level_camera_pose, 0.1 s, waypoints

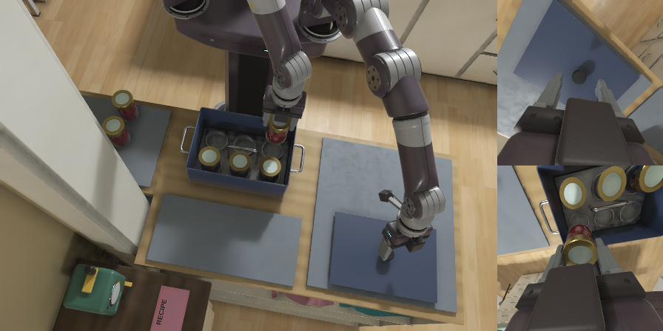R 119 886 499, 0 100 0, -98 -1 17, 58. L 418 978 191, 8 96 -26, -95 0 -30, 65. Base. Camera 1080, 4 92 39, 100 -4 0
R530721375500600500402499517058 L604745298508596474405500470065 B500500500

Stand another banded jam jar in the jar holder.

R530734375499600500401499517050 L604745298509596474405500470065 B501500500
